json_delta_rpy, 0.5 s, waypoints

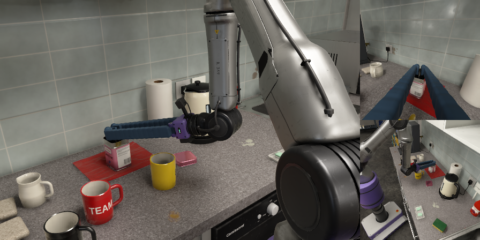R 736 -312 1043, 97 2 -24, 2 -100 0, 7. Camera 36 452 1489, 46 -80 -38, -87 -49 -3

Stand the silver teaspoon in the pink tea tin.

{"arm": {"position": {"x": -0.2, "y": -0.2, "z": 0.3}, "rotation": {"roll": 0.0, "pitch": 0.1, "yaw": -0.5}, "grip": 0.11}}
